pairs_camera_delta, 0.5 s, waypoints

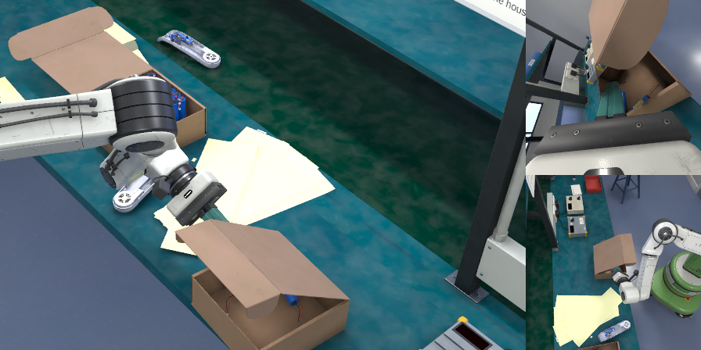R -54 112 1543, 66 72 -21, -71 69 16, 0. Camera 1244, 5 -75 -66

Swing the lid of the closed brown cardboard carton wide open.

position x=+47 y=-64 z=-11 rotation rx=+0.3 ry=-3.7 rz=-3.2 grip=+1
